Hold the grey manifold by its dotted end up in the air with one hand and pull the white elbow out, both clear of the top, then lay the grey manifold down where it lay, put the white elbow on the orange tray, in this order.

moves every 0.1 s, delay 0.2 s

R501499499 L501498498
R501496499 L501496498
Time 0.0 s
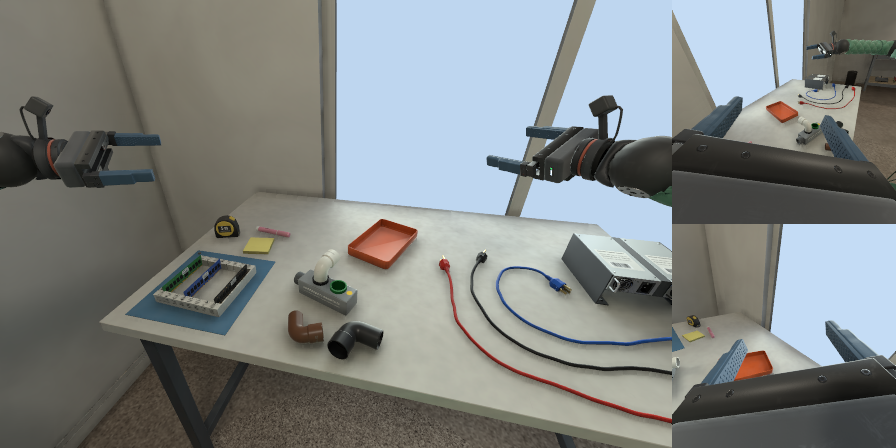C529 R591536401453507588580462546110e693544253 L418536384594507533530529409110e308543254

R501489498e499491504 L501490499e500495506
R501481498e499483503 L501481499e500485506
R501474498e499477504 L501473498e500481506
R501472498e499475504 L501471498e500482506
R501472499e499474504 L501471498e500480506
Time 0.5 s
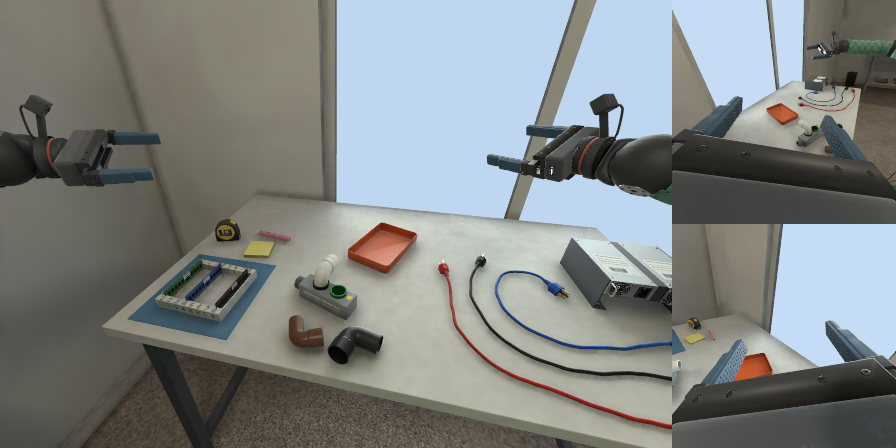C529 R591535401453507588580462546110e693543253 L418536384594507533530529409110e308543254

R501475499e499476504 L500476499e500480506
R501477499e499477504 L500476499e500480506
R501480499e499479504 L501479499e500479505
R501488499e499486504 L501488498e500485505
hold
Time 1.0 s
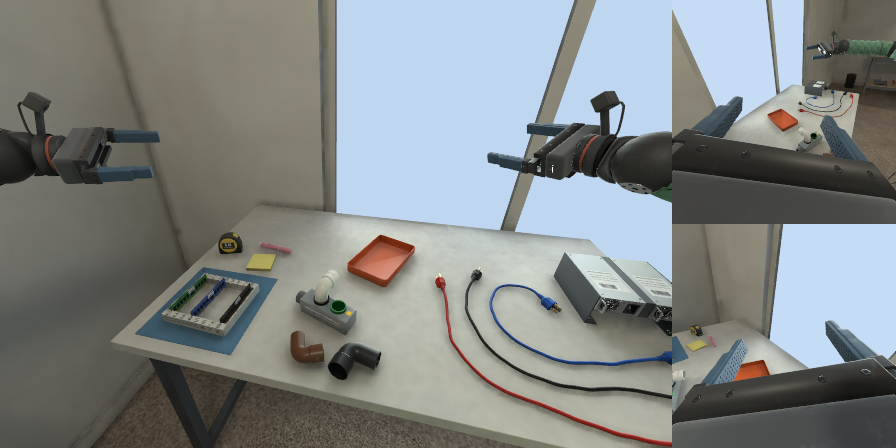C529 R591535401453507588580462546110e693543253 L418535384594507533530529409110e308543254

hold
hold
hold
L501497498
R495504495498500499460 L506500499498500501460
R485514491494499497460 L514504502493500503460
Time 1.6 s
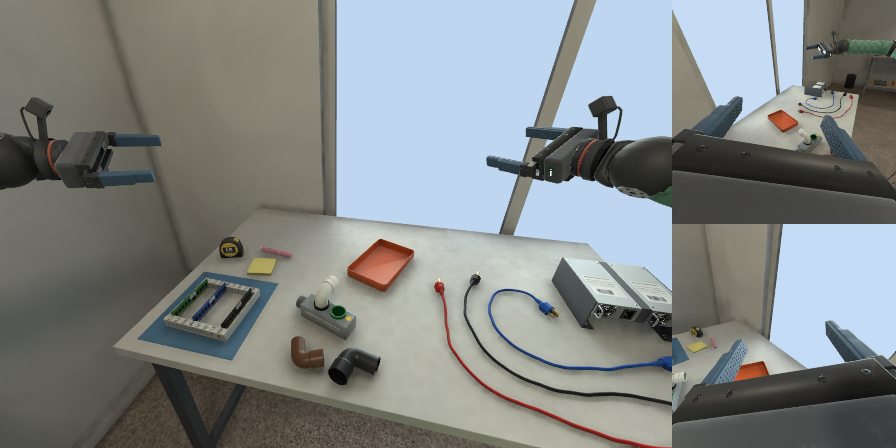C529 R591536401453507588580462546110e693544253 L418537384594507533530529409110e308543253

R474524488490498496460 L523509504487500506460
R466532485487497495475 L528512506484500507472
R464535484486497494500 L530513507483500507500
R462536482486497493500 L530513507482500508500
R461537481485497493500 L531513506482500508500
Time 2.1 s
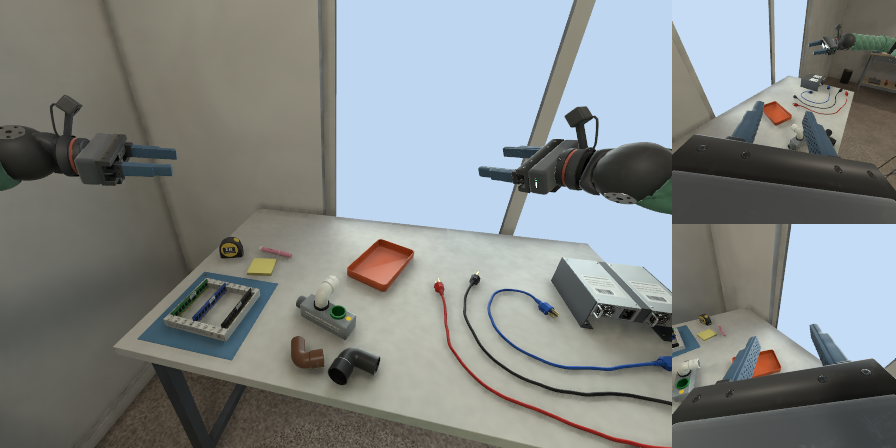C529 R582545398452520585577464552069e692540256 L426540386593518531528517405054e309548262

R463536481485497493500 L530512506483499508500
R464535481485497493500 L531512505483499508500
R463536480485496493500e481481536 L532512505482500508500
R463535481485496493500 L532512505482500508500e526522555
R463535481485497493500 L531512505482500508500e526516551
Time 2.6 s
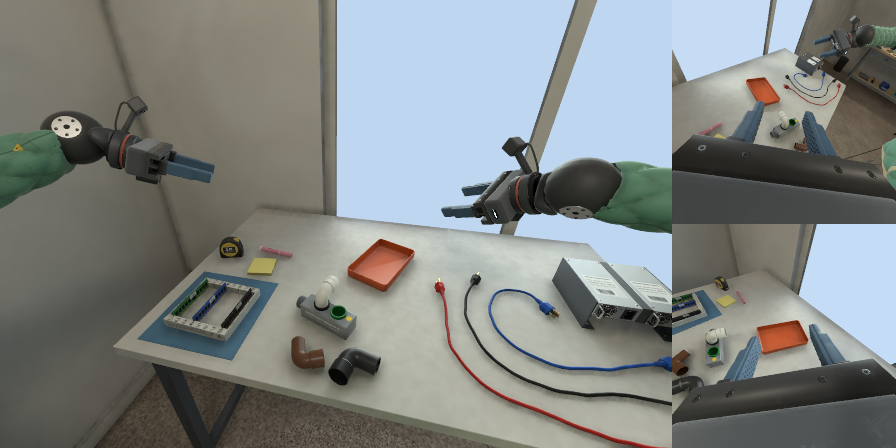C529 R560566388452550573570471566068e685531271 L443548390589541521528488405054e317570291

R463536480485497493500 L530511505482500508500
R463535480486497494500 L531512504482500508500
R463535481486497494500 L531512504482500508500
R464536482486497494500 L531511504483500508500
R465535483486497494500 L530510505483500507500
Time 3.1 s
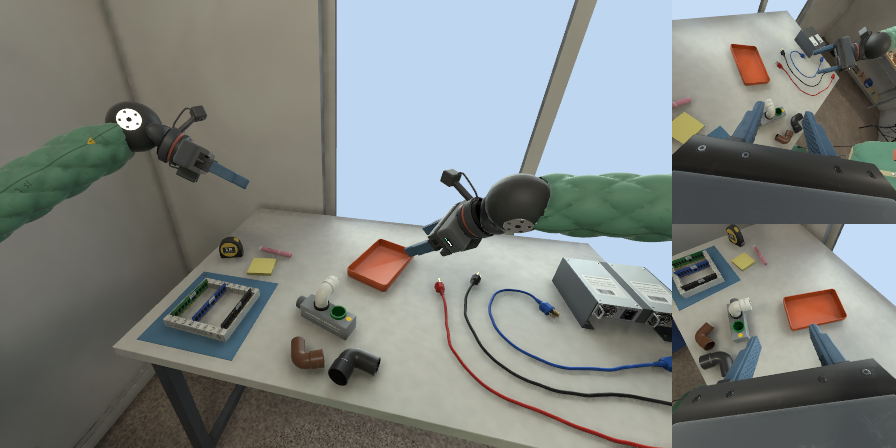C529 R541585378456572554563481576068e673524291 L459556393582557504531461413054e331575314

R465536482486497494500e463494545 L531510504483500507500
R465536482487497494500e460497545 L531511504482500508500
R466536485488498494500 L530511504482500508500
R468539488489498495500 L531510504483500508500
R473539494492498496500 L530509505484500507500
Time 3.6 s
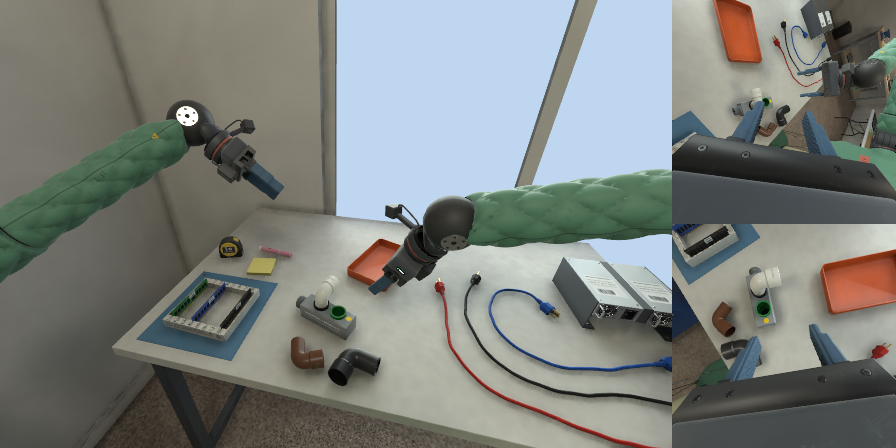C529 R524602370462585535558493581068e659521308 L472561395575565487537443427054e343577329

R479537499495499498500 L528508503485500507500
R486531503e480519522 L522506502487500506500
R492522503 L516503500491500504500
R496509500
hold
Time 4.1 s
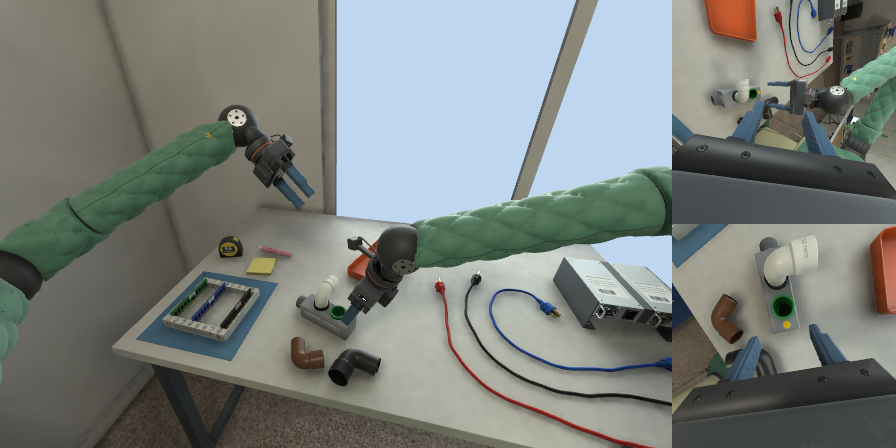C529 R511624368466591523556500583068e643529325 L487567398566567466545429447054e360577344

hold
hold
L501499500
hold
R502498499 L502498499
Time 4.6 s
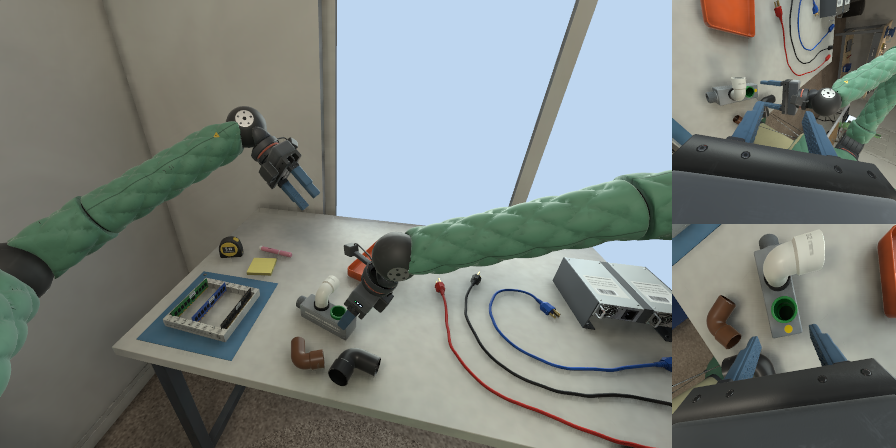C529 R510625369466591523556500583068e643529326 L488567398565567465546428448054e360577345

hold
hold
L501498499
R501499499
R501500499
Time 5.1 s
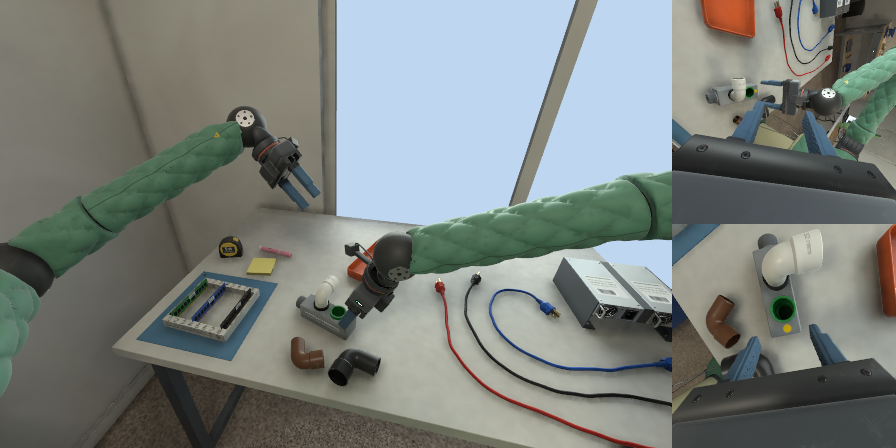C529 R510625369466591523556500583068e643529325 L488567398565567465546428448054e360577345

R498506501
R495514503500499500500
R493520504
R492521504
R492518503
R494515502
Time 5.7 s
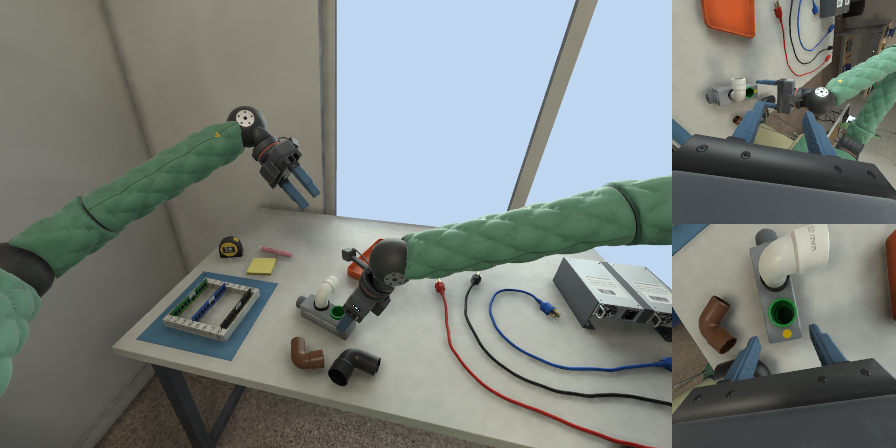C529 R508631371466591522555500583068e639534329 L488567398565567465546428448054e360577345

R496512502
R497509501
R498505500
R500501500
hold
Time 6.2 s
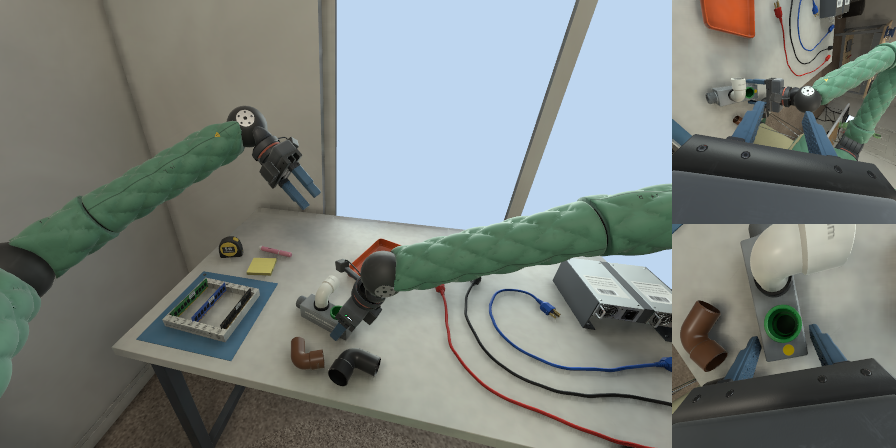C529 R505639372466591522555500583068e637539332 L488567398565567465546428448054e360577345

hold
hold
hold
R500498498
hold
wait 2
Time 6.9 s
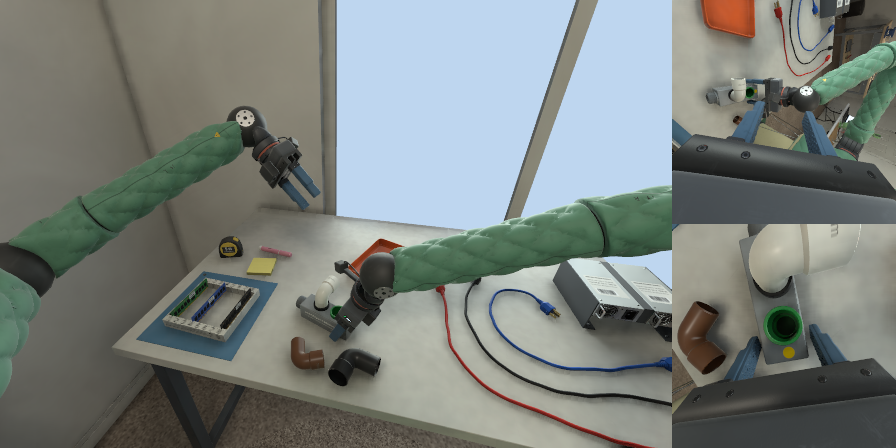C529 R505639372466591522555500583068e637539332 L488567398565567465546428448054e360577345

R501499499500500500460
R501499499500500500460
R500499499500500500460
R500498498500500500460
R500498498500500500490e497500502
R501499499500500500490e497500502 Le504500503
R501493499500500500490 L502499498
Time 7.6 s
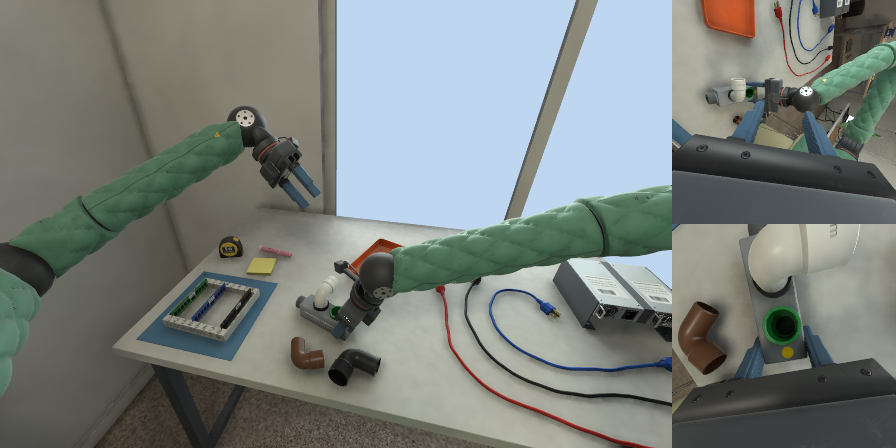C529 R505639372466591522555500583050e636539332 L488567398565567465546428448054e360577345

R501484499 L504501497
R500472499501501501500 L506504495
R500462499 L508506494
R500458499504503504500 L509507494
R500460500506507507500 L511509493
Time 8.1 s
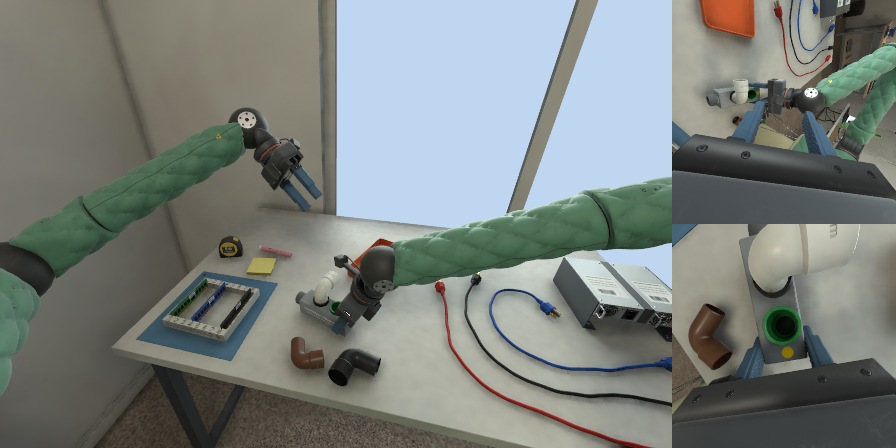C529 R505633372466591523556500583050e637535331 L489568397565567465546428448054e360577345

R501468500508509510500e516501488 L512511492
R501474501509510511500 L514513492
R501481500509510511500 L514512492
R501483501509510510500 L514512492
R501486501508508508500 L512512492
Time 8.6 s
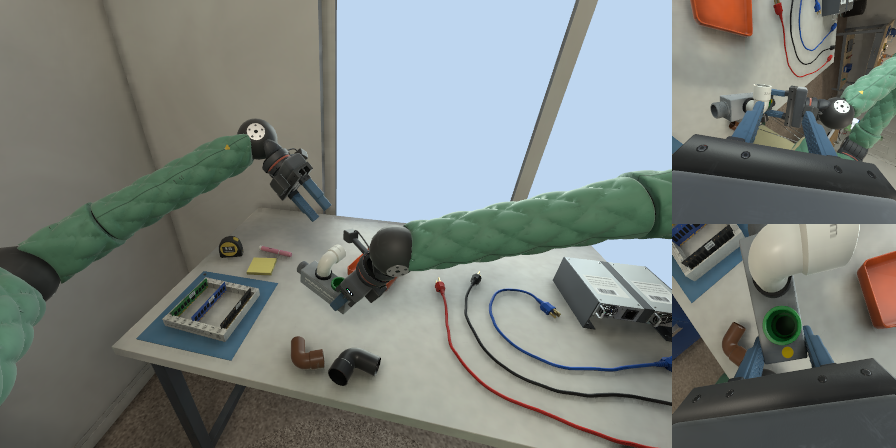C529 R505616373459584536565499576050e644530325 L494574394565567465546428448054e362580345

R501488500507506507500 L511511493
R501492499505504505500 L509508494
R501495499 L509506494
L506504496
L503501497
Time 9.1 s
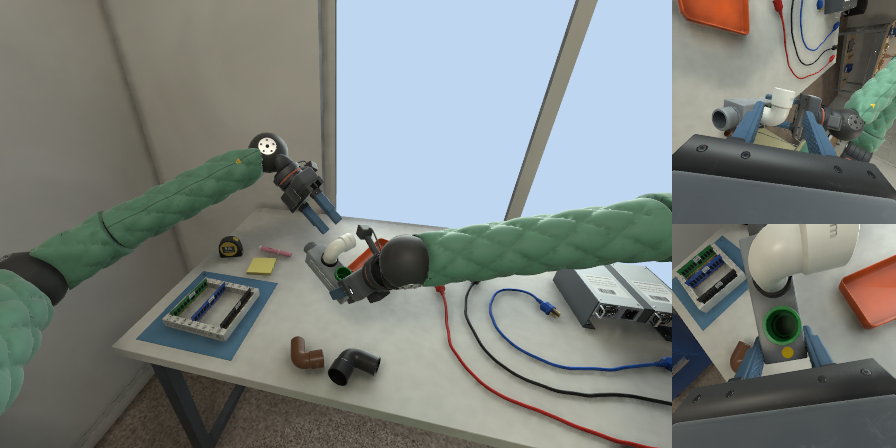C529 R505609373454572552575500566050e650539321 L500581391565567465546428448054e364584346

hold
hold
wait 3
L501498498
hold
hold
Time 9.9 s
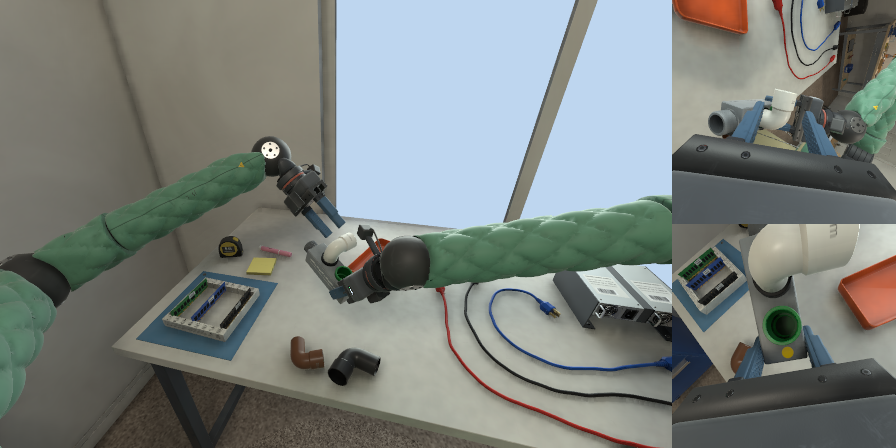C529 R505609374454572552575500566050e650539321 L501582390565567465546428448054e364584346

hold
L506505496
L512511494500501500500
L514513492
L514512492
L511510493
L509508494
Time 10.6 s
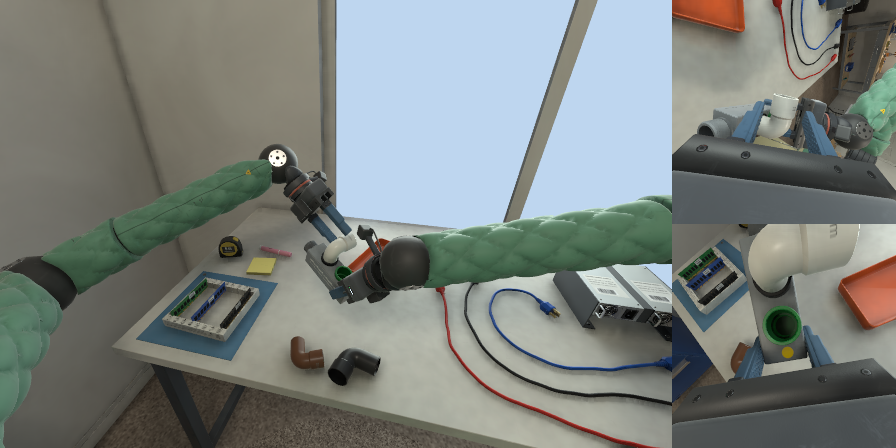C529 R505609374454572552575500566050e650539321 L506587388565567464545428447054e366587347

L505503496
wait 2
L501498499500500500460
L501498499500500500460
L501498499500500500460
L501499498500500501460
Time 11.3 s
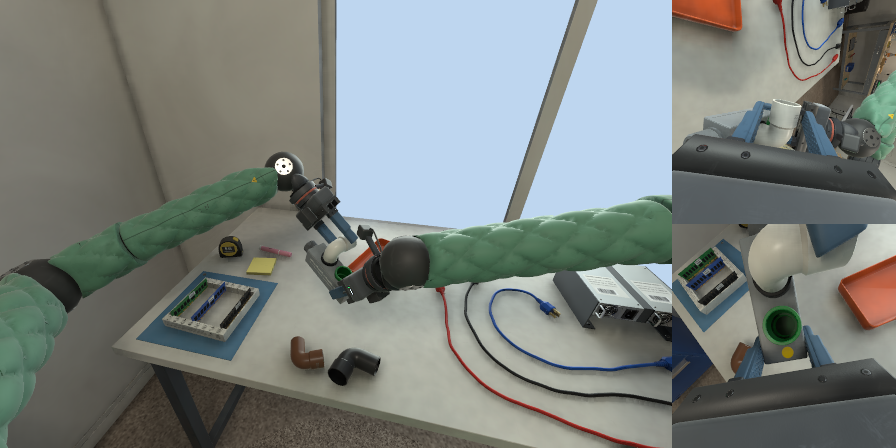C529 R505609374454572552575499566050e650539321 L508589387565567464545428447054e367588347

L501499498500500501490
L501499499500500500490
L501498499500501500490
R501498499501499500500 L502496497500502502500
R503498500501496499500 L503494495500504504500
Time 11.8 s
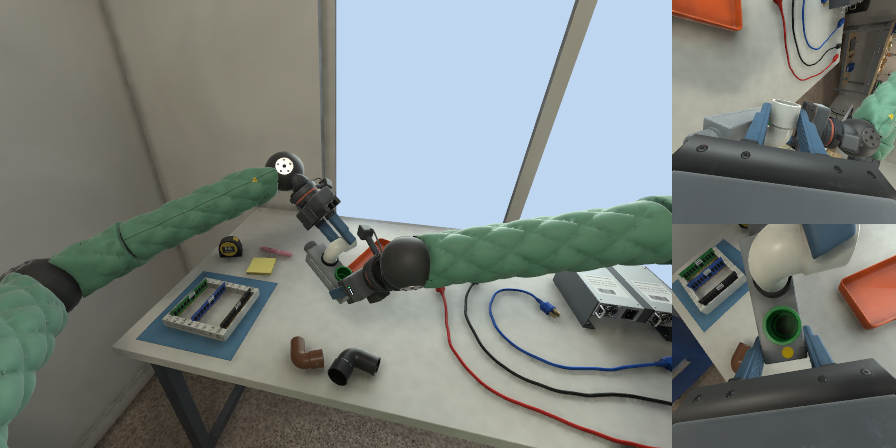C529 R505609374454572552575500566050e650539321 L508589387565567464545428448036e367588348

R505499502502491497500 L505494493498510505500
R507500504503487496500 L505495492496516507500
R507501506503485495500 L505497491494518508500
R507501506502484494500 L504497491494519508500
R506501507502483493500 L502497490494519507500e533493519
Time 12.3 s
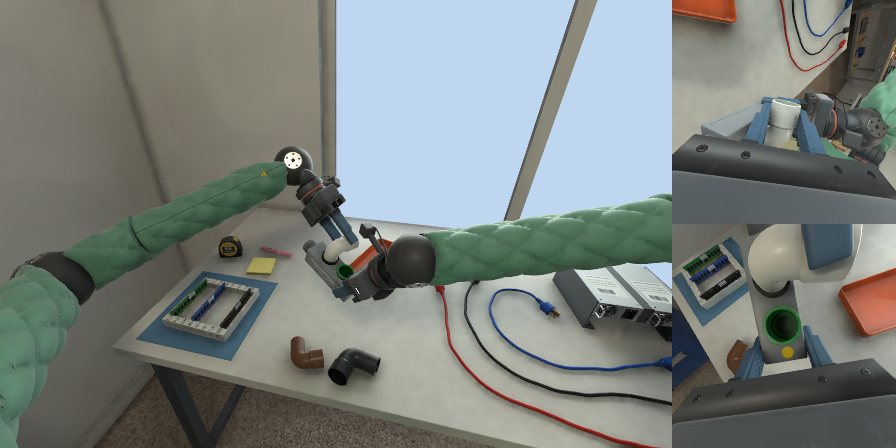C529 R507608375449570550566495575050e653535318 L510588385553571454542430442036e376585354

R505501506502485494500 L502497491494517506500
L501496493
R500502500499500498500 L501496497499501501500
R496502496497508500500 L500494500502491498500
R494502493495514502500 L500493503504484496500
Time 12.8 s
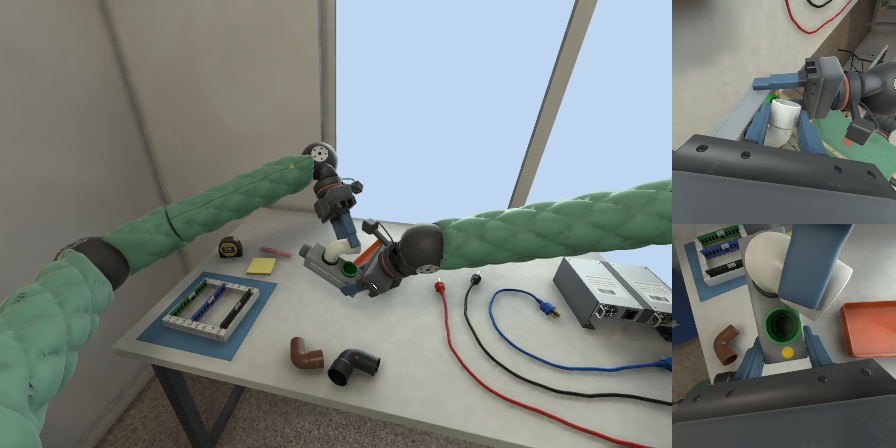C529 R509608377444572541547487587050e652527316 L510589382533571438533430437036e384583359

R493503492495516503500 L500492504505480494500
R493502493495516503500 L500492505505480494500
R492502493495516503500 L499492504506480494500
R492502493495516503500 L499491504506480493500
R491502493495516503500 L498491504505480493500
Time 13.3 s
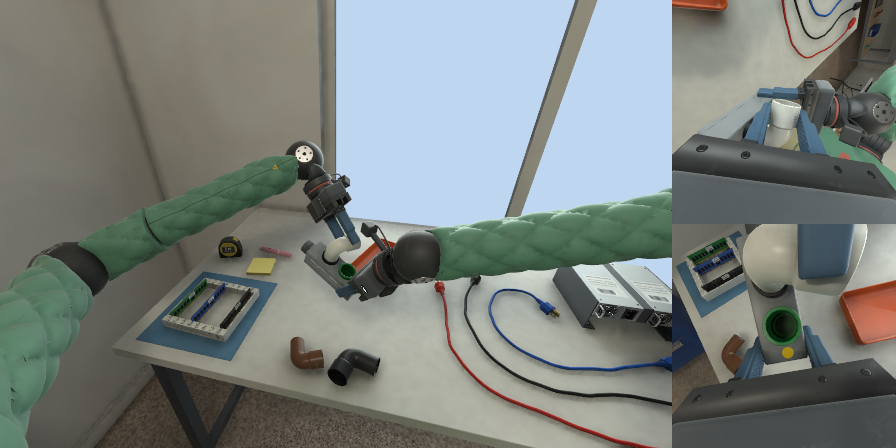C529 R507608375450571550567495574050e652537319 L510587384553572455544432442036e372583352

R491502493495516503500 L498491504505481493500
R492501494495514503500 L498491503505483493500
R494501495496511503500 L500489501504487494500
R497500497498504501500 L502489498502494497500
R502499499501497499500 L505489496500503501500
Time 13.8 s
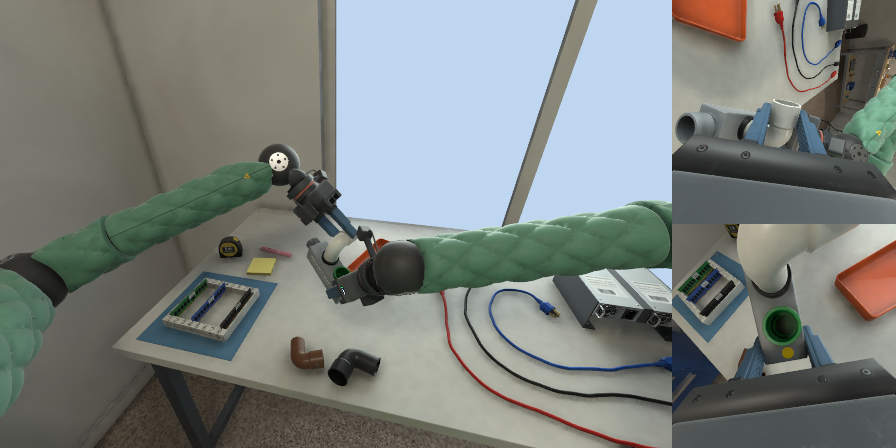C529 R503609372459572557584505554050e647543325 L509583386571568482554431451036e361583344

R506498502503491498500 L507489493497510504500
R508499503503489497500 L508488492496514506500
R506498502502492498500 L505491493497510504500
hold
R499498498
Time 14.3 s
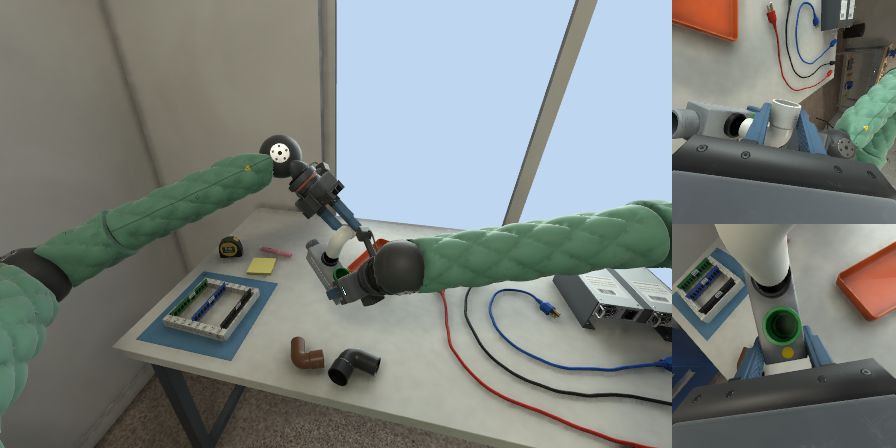C529 R504610373456572554579501562050e649540322 L511578384566570472551432447036e367581350

L499498498
R500499499500499500500 L500499501
R501501499499497499500 L502501509504501503500
R501504499497496497500 L504502518508503505500
R501506498496495495500 L505503527512504507500
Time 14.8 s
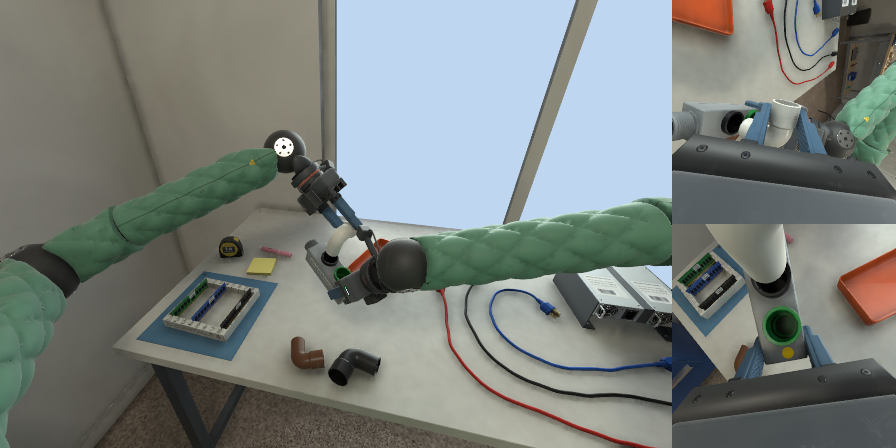C529 R504609373456572553578501563050e649540322 L511578384565570471550432447036e368581350

R501507498495494494500 L505505533514505508500
R501507498495492494500 L506506534515505509500
R501509498494492493500 L509509535516505509500
R501510498493491492500 L513514533517504509500e525489515
R501512498492491492500 L516519531517504509500
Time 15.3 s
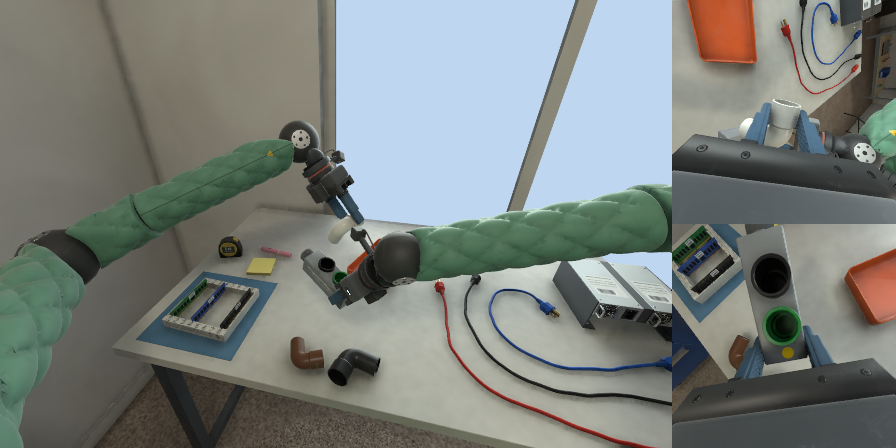C529 R504613373457579543571500570050e646534324 L513581398555582482552449431036e376576355

R501514498493490492500 L519523528517505509500
R502518498493491492500 L522529527517505510500
R501522498494492494500e484505512 L526532524516505510500
R501526498496494495500 L528534523516505509500
R501526498498497497500 L529536522517505509500
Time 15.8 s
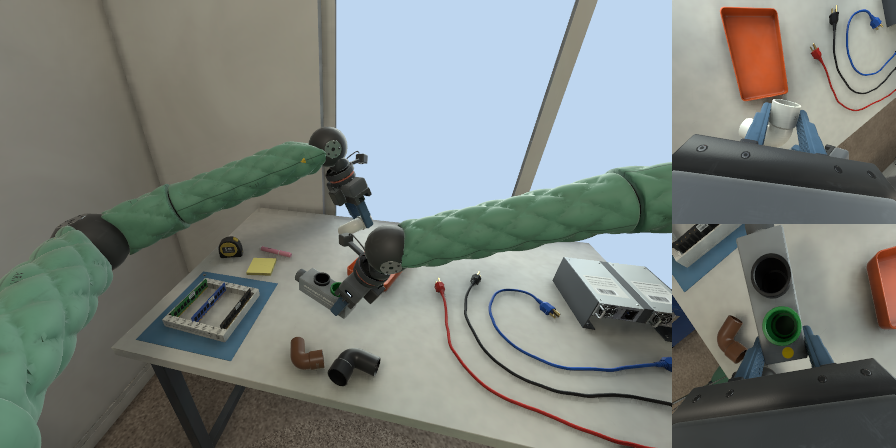C529 R505622372465590524558501582050e637528329 L522594415538592505551483416036e391572363

R501524498 L530538522517505509500
R501520498500500500500 L531538521517505509500
R501516499 L530537520516505508500
R500512499 L527534518515505508500
R500509499 L522527515512504506500
